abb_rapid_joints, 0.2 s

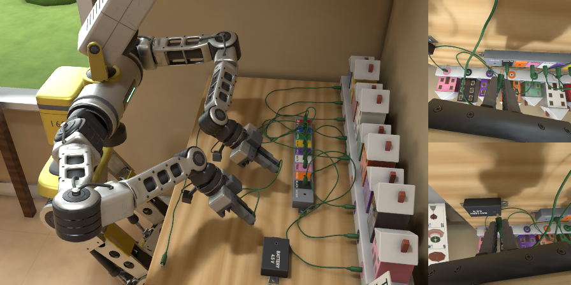R joints 120 69 -124 131 -126 62 62, 463 -262 98, 67 0 -75, -14 98 -13, 11. L joints 99 3 -103 98 -136 81 92, 514 -73 104, 79 -5 -61, 15 98 12, 11. Torso joints 301. Base. Camera 509 -1078 951, -12 78 -61, 99 14 -2
T_ROB_R: MoveAbsJ [119.9,69.0,-123.5,131.5,-126.2,61.6,62.1], vmax, fine, tool0;
T_ROB_R: g_MoveTo 11.0;
T_ROB_L: MoveAbsJ [99.2,3.0,-103.2,98.2,-135.9,81.4,92.0], vmax, fine, tool0;
T_ROB_L: g_MoveTo 11.0;
Set_torso [301.2];
Set_base [0.0,0.0,0.0];

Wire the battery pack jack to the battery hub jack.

T_ROB_R: MoveAbsJ [114.1,69.3,-122.9,131.4,-138.7,58.8,76.1], vmax, fine, tool0;
T_ROB_R: g_MoveTo 0.0;
T_ROB_L: MoveAbsJ [94.9,-4.5,-105.3,87.6,-144.4,81.6,100.2], vmax, fine, tool0;
T_ROB_L: g_MoveTo 0.0;
Set_base [0.2,0.0,0.0];
